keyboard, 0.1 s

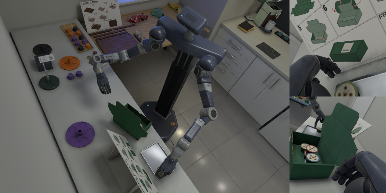R -72 1179 920, 34 91 -24, 27 -34 -90, 24, tips 15 27 124, 21 67 125, 5 66 125, -13 67 122, -28 69 109. L 320 1279 397, -8 99 -11, 61 14 78, 76, tips 15 -1 125, 24 -92 126, 6 -92 125, -10 -40 66, -21 -39 60. Base. Camera 1334, 13 79 60, 99 -16 0

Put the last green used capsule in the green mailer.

R> x1 L> f5 x2 thumb 0 -2 0 index 0 2 0 middle 1 2 0
